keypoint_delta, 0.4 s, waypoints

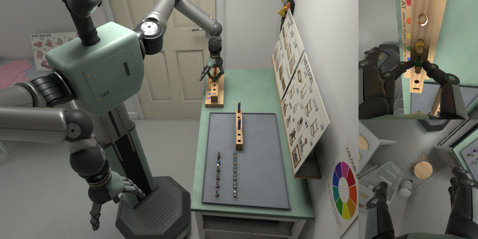R -265 691 361, 0 100 0, 72 0 70, 126, tips 0 -75 145, 23 74 147, 0 74 147, -23 74 147. L 99 981 1327, -4 100 1, 99 4 -14, 12, tips 0 16 145, 23 -79 145, 0 -14 146, -23 -85 143. Base. Camera 1114, -9 70 71, 99 12 0

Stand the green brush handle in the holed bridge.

R499500500501500500501500500 L501468495521501496481500503t500511500i500486492m500489500r500488492 B500500500
